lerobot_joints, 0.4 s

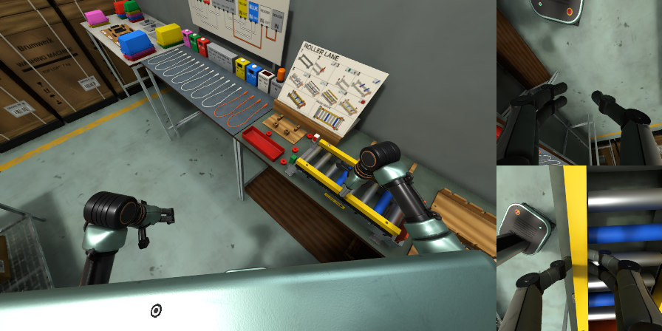R joints -4 40 111 40 -101 63, 398 -395 95, 2 -2 -100, 64 -77 2, 15, tips 0 -16 144, 12 16 146, -12 16 146. L joints -19 19 140 17 -107 -66, 331 269 130, 21 0 -98, -15 99 -3, 36, tips 0 27 145, 12 -26 146, -12 -26 147. Torso joints 891. Base. Camera 123 -7 731, 56 -4 -83, -8 -100 0
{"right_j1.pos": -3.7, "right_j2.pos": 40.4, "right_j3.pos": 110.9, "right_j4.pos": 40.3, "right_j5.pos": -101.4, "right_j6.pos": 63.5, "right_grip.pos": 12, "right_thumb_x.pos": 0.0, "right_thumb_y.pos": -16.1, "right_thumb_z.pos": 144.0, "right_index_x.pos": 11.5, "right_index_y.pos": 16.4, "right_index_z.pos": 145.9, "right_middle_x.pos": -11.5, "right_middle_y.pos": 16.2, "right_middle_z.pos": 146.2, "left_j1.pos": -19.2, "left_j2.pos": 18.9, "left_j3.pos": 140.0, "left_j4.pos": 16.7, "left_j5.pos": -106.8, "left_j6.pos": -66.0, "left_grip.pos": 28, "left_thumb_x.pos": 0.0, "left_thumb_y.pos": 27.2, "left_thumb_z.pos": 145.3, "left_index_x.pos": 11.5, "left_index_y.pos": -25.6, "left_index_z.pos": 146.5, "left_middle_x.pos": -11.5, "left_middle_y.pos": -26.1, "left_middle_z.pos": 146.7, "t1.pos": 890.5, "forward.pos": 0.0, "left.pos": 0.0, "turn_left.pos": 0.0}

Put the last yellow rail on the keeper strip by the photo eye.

{"right_j1.pos": -4.0, "right_j2.pos": 38.4, "right_j3.pos": 109.1, "right_j4.pos": 38.0, "right_j5.pos": -100.1, "right_j6.pos": 61.8, "right_grip.pos": 0, "right_thumb_x.pos": 0.0, "right_thumb_y.pos": 14.2, "right_thumb_z.pos": 126.1, "right_index_x.pos": 11.5, "right_index_y.pos": -10.6, "right_index_z.pos": 133.0, "right_middle_x.pos": -11.5, "right_middle_y.pos": -10.9, "right_middle_z.pos": 133.1, "left_j1.pos": -19.2, "left_j2.pos": 19.0, "left_j3.pos": 140.0, "left_j4.pos": 16.8, "left_j5.pos": -106.7, "left_j6.pos": -65.9, "left_grip.pos": 29, "left_thumb_x.pos": 0.0, "left_thumb_y.pos": 27.3, "left_thumb_z.pos": 145.2, "left_index_x.pos": 11.5, "left_index_y.pos": -26.2, "left_index_z.pos": 146.4, "left_middle_x.pos": -11.5, "left_middle_y.pos": -26.1, "left_middle_z.pos": 146.6, "t1.pos": 890.6, "forward.pos": 0.0, "left.pos": 0.1, "turn_left.pos": 0.0}
